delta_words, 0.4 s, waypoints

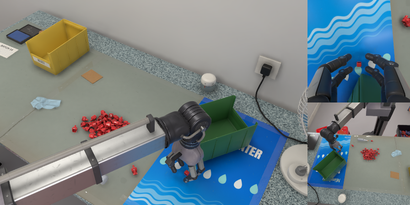R 100 857 524, -3 100 -4, -71 0 71, 32, tips 18 -24 146, 18 24 147, -18 24 147, -18 -24 147. Camera 899, 0 72 70, 100 0 0

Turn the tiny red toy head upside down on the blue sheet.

R down 26 close 1t500500500i500500500m500500500r500500500
